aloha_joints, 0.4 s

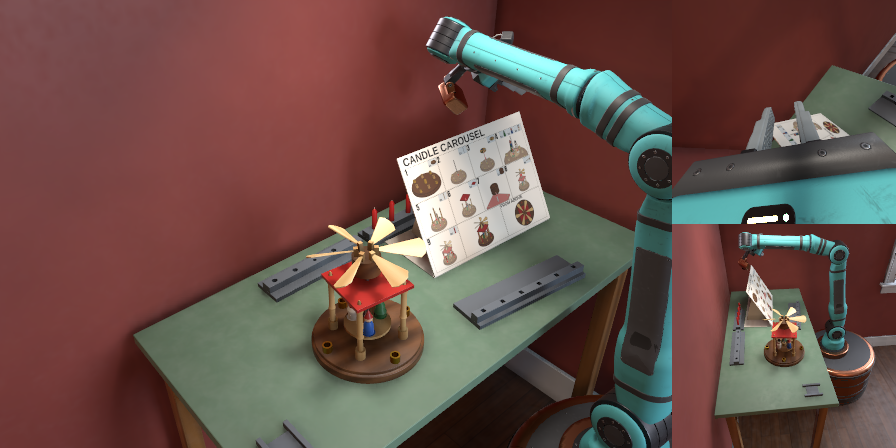R joints 7 2 85 -55 108 -58, 586 -241 392, -39 -73 -56, -72 62 -31, 29. Camera -178 1022 961, 63 -55 -56, -68 -74 -4
[0.127, 0.040, 1.490, -0.957, 1.892, -1.014, 0.27]

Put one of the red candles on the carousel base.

[0.182, 0.164, 1.366, -0.912, 1.880, -0.130, 0.27]
